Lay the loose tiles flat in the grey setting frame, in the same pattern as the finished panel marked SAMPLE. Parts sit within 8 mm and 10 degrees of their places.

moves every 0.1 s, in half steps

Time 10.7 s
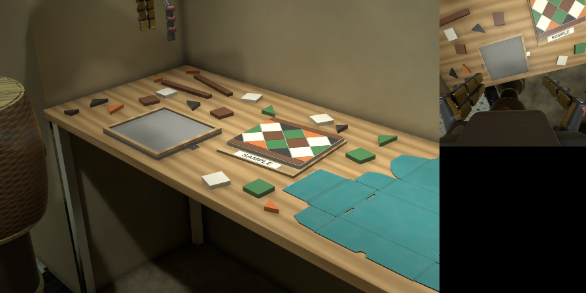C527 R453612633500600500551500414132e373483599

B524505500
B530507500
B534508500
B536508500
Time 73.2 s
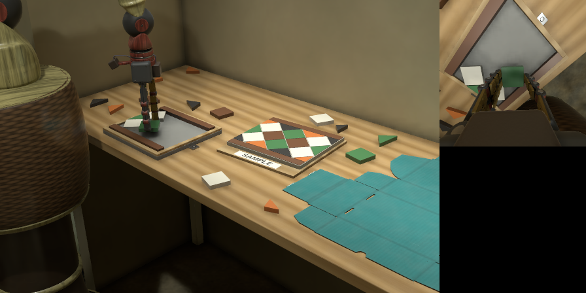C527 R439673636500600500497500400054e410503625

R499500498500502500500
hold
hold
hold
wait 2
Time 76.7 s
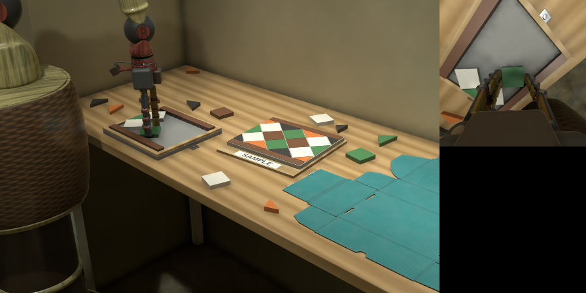C527 R439677636500600500497500400060e414507626

hold
hold
hold
R499488498
R496478499
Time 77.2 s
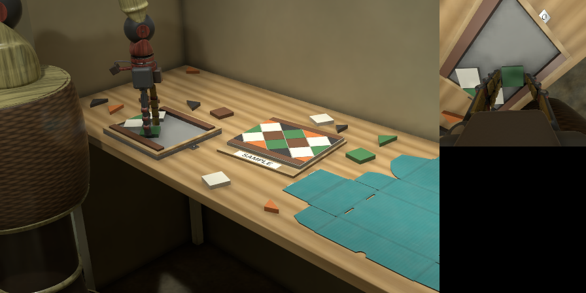C527 R439676636500600500497500400061e413506626

R491464510
R482456524500500500484
R465458549500494500500
R452468569500486500500
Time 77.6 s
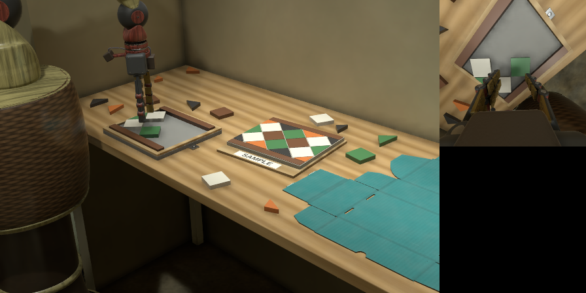C527 R433668644501600500500500400061e405500628

R446478579500474500500
R443486581502462500500
R443492581501456502500
R446496579501454502500
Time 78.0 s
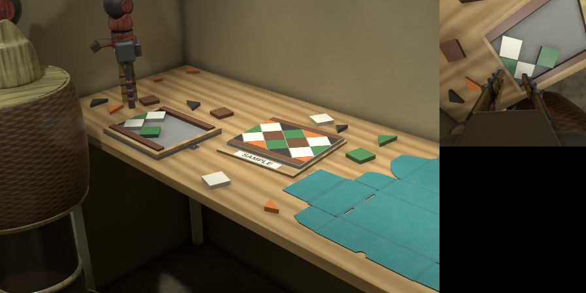C527 R422665662501600499528498404045e395497637

R446500579501454502500
R443502581503454503500
R443506581503454503500
R446510579502454500500
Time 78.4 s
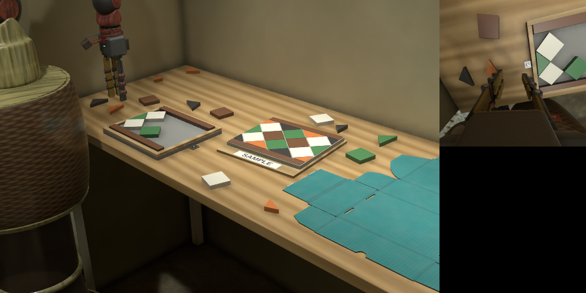C527 R411666678501600499555499416045e388499648

R451520572502452500500
R456528563501452502500
R472534540501456502500
R487536521503460503500
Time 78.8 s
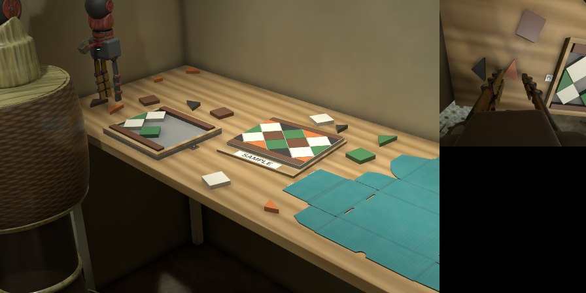C527 R402674692501600499582499443045e385505659

R495526505504470501500
R499512498502484500500
R499502498502494500500
R499500498
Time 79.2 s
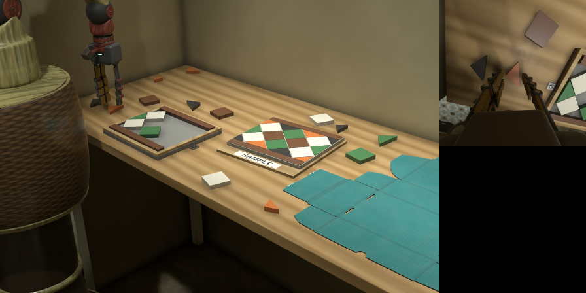C527 R402677692500600500588500452045e386508662

hold
hold
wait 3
R499504496
R499512496
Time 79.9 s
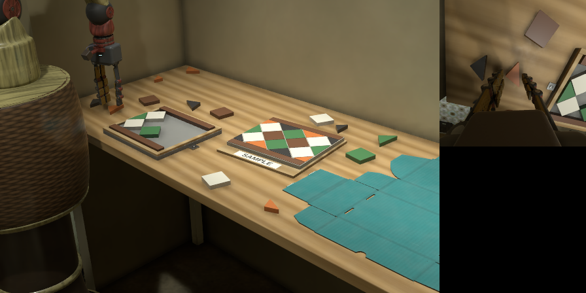C527 R402677692500600500588500452045e386508662

R500514498
R500510500500500500481
R500504498
hold
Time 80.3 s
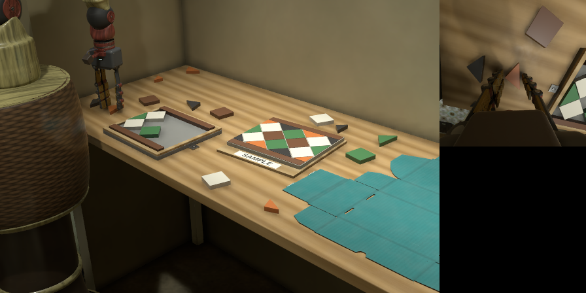C527 R402680692500600500588500452045e387511664

R499498498
R499498498
hold
hold
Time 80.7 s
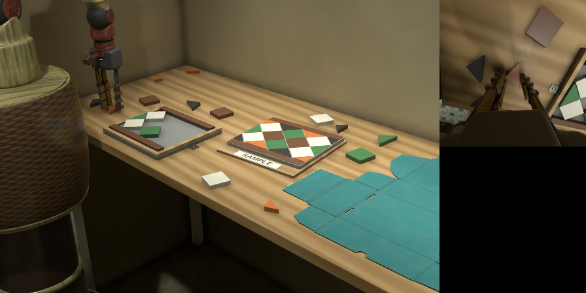C527 R402680692500600500588500452034e387511664

hold
hold
R499490498
R499482498500500500490
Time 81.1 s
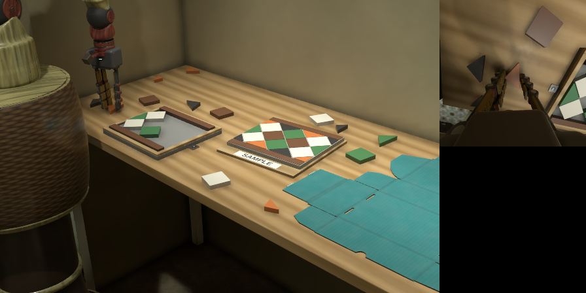C527 R402680692500600500588500452033e387510664

R502468492
R506456485
R514450468500508500500
R523454450500520500500
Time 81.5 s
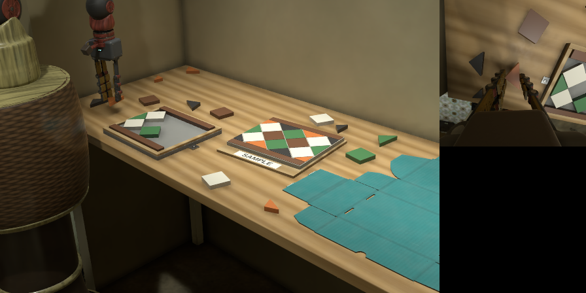C527 R404671687500600500586500449033e386504657

R530464437500540500500
R533476432498556500500
R533486432498564500500
R533490432498566500500
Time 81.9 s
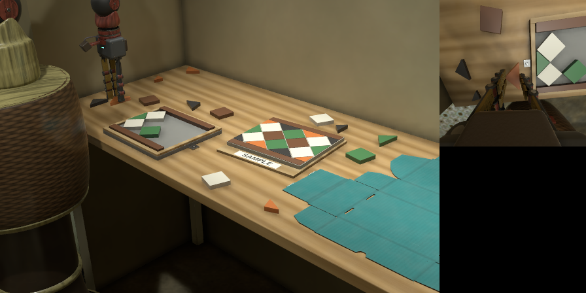C527 R411666673500600500558500418033e389499646

R534494430498568500500
R534496428498568500500
R534498428499568498500
R534500428499568498500
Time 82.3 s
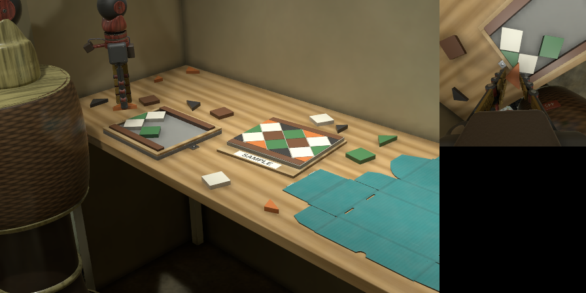C527 R418666660500600500517500401033e393497637

R532504428498568500500
R534506430498568500500
R533510434498568500500
R529514441498568500500
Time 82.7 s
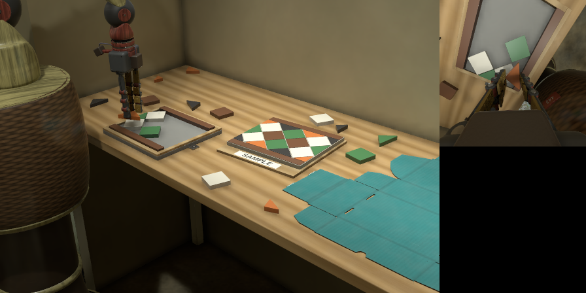C527 R426668644499600500461500408033e399498630

R518520459499566498500
R510524478499560498500
R502518490498544500500
R501508496500524500500
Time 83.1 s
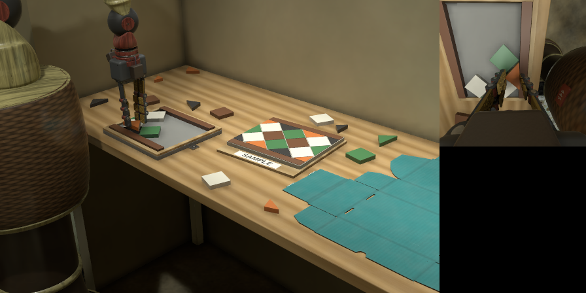C527 R428673640500600499429499430033e404502628

R499502498500510498500
R499500498
hold
hold
hold
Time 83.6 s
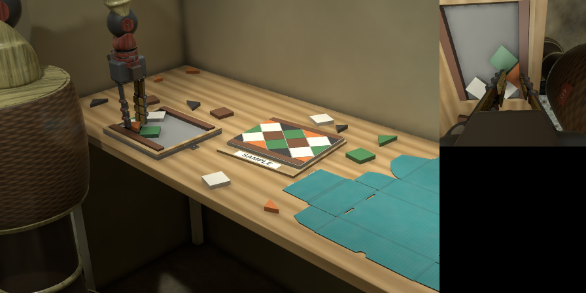C527 R428673640501600500427500431033e405502628

hold
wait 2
R498500500501500502500
R500504500501502502500
R500506498
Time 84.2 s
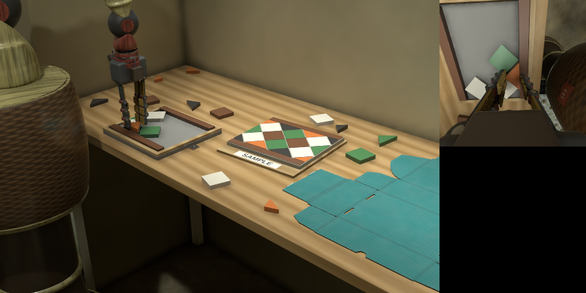C527 R428674640499600500427500432033e406503629

R499508498
R499508498
R499504498
R499500498
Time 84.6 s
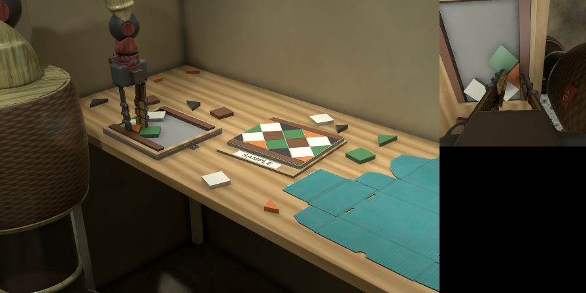C527 R428676640499600500427500432033e407504629

hold
hold
R499498498500500500510
R499498498500500500508
hold
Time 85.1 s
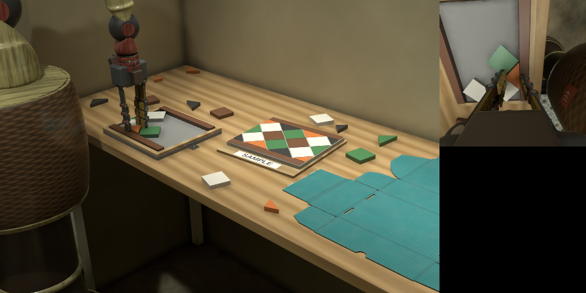C527 R428676640499600500427500432033e408504629

hold
hold
hold
hold
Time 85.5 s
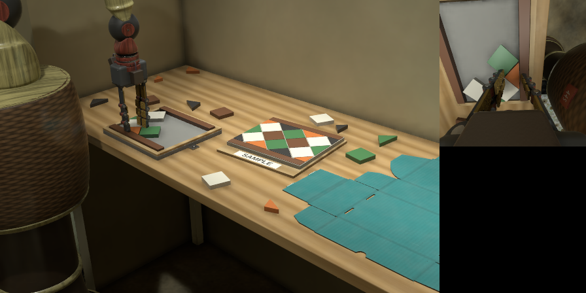C527 R428676640499600500427500432041e408504629

hold
R500488498
R500478500
R503466513
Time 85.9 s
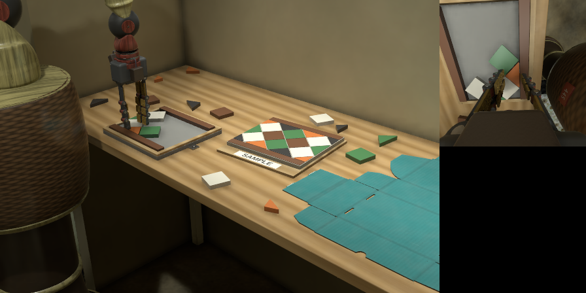C527 R428673640499600500427500432041e406503629

R506458532500498500504
R512460561500492500500
R517470582500482500500
R521480592500466500500
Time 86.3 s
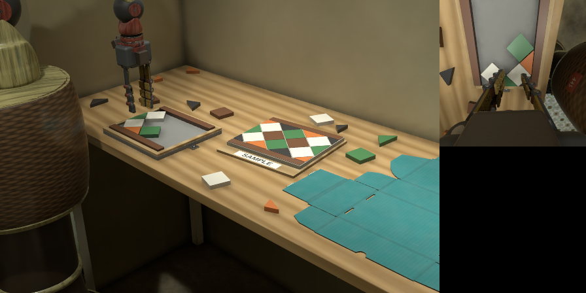C527 R431666655500600499434500425043e401499633

R522488594502450500500
R522490596502442500500
R520494594502440499500
R522496594504440499500
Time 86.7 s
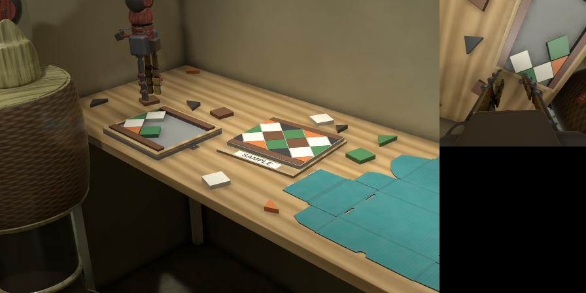C527 R436665676501600499471500404045e400501643

R520496594504438501500
R522496596502438500500
R522498596502440499500
R520498594502440499500
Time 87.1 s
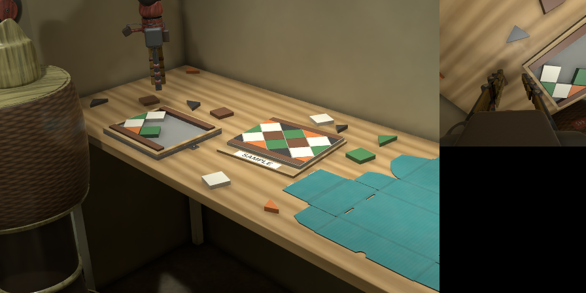C527 R441665697501600500516500401045e402506653

R520496594502440499500
R520496594502440499500
R522496594502440499500
R522496594502440499500
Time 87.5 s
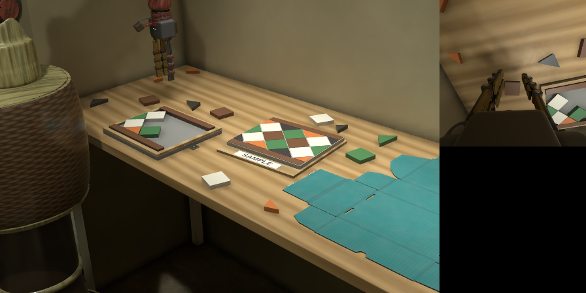C527 R446665718501600500558500419045e404512664

R522496594502440499500
R520496594503440497500
R521496592503440497500
R520496594502440499500
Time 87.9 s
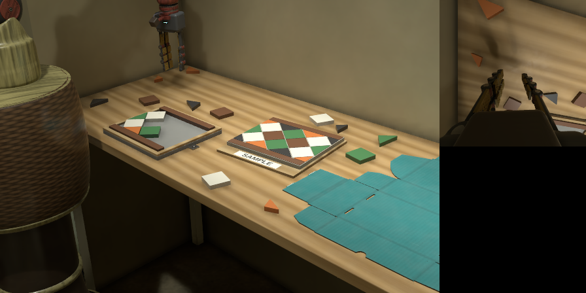C527 R451665739502600501588499453045e405521674

R520496594502440499500
R520498594503440497500
R521502592501442496500
R521506592501442496500
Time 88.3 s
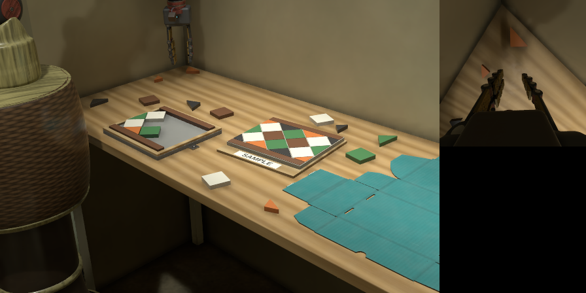C527 R456666760502600502600498496045e407533684

R521512592503440497500
R519522583503440497500
R516530568501440496500
R510536544501442496500
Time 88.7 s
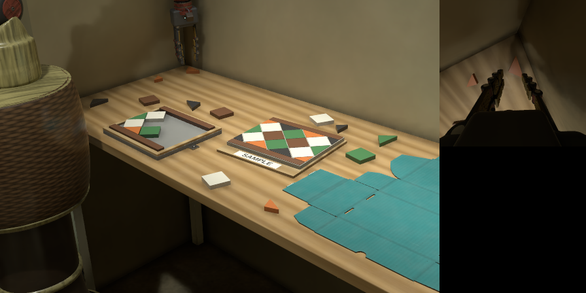C527 R460672777503600502591496541045e409550694

R503534519503446497500
R501522502502462499500
R501508496502480499500
R499502496502492499500
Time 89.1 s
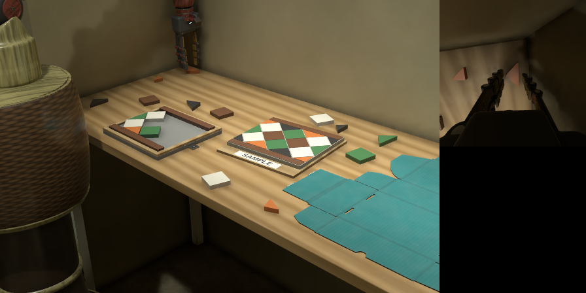C527 R460677779503600504579495561045e410556696

hold
hold
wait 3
R499494496
hold
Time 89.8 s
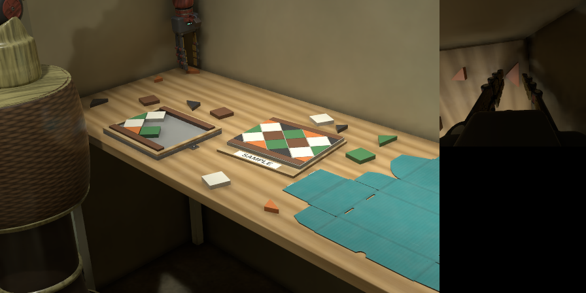C527 R460677779503600504579495562045e410556696

R499494496
hold
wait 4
R499504496
R499512498498500500500
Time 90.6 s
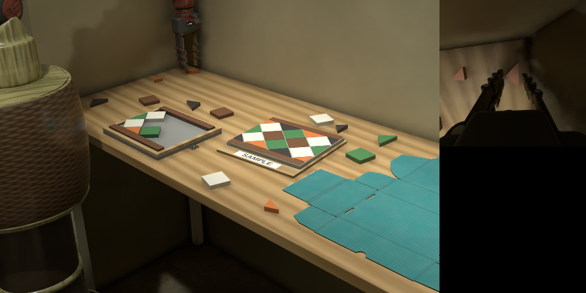C527 R460678779503600504579495562045e410556696

R499514498
R500508498500500498481
R499504496
R499500496
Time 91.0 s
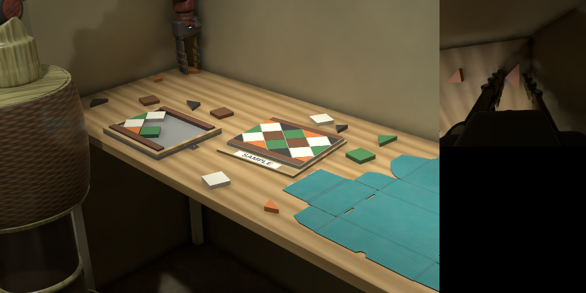C527 R460681779504600503579495562044e410559696

hold
hold
hold
hold
hold
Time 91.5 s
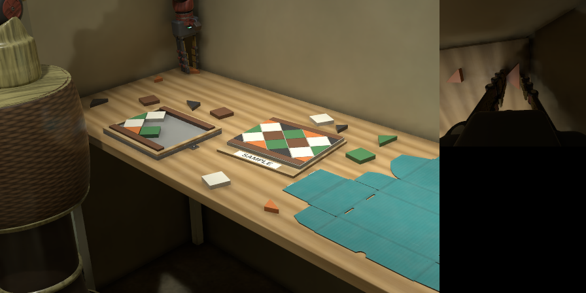C527 R460681779504600504579494562033e410559696

R499488496500500500490
R498476493
R499454485
R499438471
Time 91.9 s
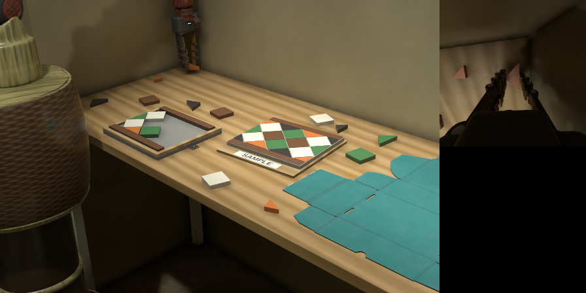C527 R460675777505600504579494562033e410555695

R500436440
R501448412
R502462398
R504474392498498501500
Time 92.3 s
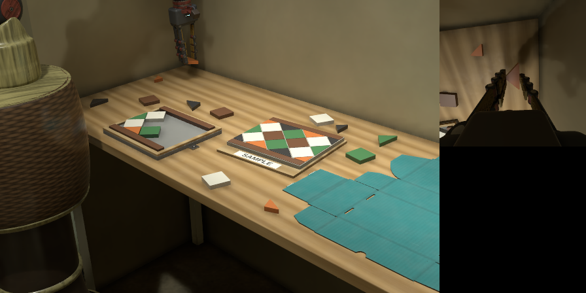C527 R460665759504600504578494562033e409536685

R504486390
R504492390497498503500
R504494390
R504496390498498501500
